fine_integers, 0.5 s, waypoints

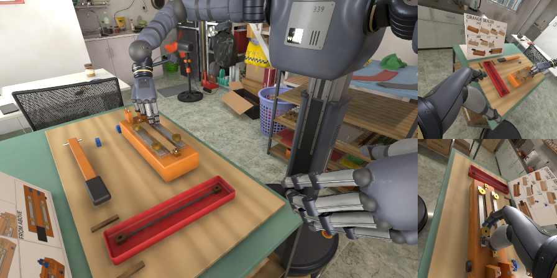R 496 -273 97, -1 -1 -100, 48 88 -1, 19, tips 14 30 124, 24 64 125, 7 63 125, -10 41 59, -21 40 53. L 517 297 256, -36 -74 -57, -93 31 18, 96, tips 15 12 123, 21 -106 124, 4 -106 125, -13 -107 122, -28 -104 102. Base. Camera 766 371 441, -51 -67 -54, -78 63 -3
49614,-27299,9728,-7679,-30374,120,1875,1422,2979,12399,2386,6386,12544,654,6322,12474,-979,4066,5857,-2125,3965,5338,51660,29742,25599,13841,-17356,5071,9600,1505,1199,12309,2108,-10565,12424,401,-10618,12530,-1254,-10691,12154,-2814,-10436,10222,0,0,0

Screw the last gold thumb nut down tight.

49610,-27293,9703,-16380,-26763,34,398,1722,4091,12094,2315,5606,12338,628,5914,12354,-975,4199,5667,-2116,4046,5201,51698,29741,25540,13846,-17357,5073,9600,1502,1196,12309,2112,-10563,12425,401,-10617,12531,-1257,-10692,12154,-2817,-10435,10223,-5,3,-6
